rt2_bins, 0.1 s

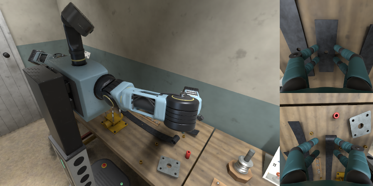R 361 -432 158, 0 0 -100, -100 0 0, 38, tips 19 -27 131, 19 27 131, -19 27 131, -19 -27 131. L 240 418 18, 0 0 -100, 100 -7 0, 36, tips 19 26 131, 19 -26 131, -19 -26 132, -19 27 132. Base. Camera -244 -630 740, 65 56 -52, 66 -75 2

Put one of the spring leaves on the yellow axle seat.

0 128 128 128 128 128 128 169 128 128 128 128 128 128 128 128 128 128 128 128 127 128 128 129 128 128 215 128 125 128 128 129 128 128 128 128 128 126 128 128 128 128
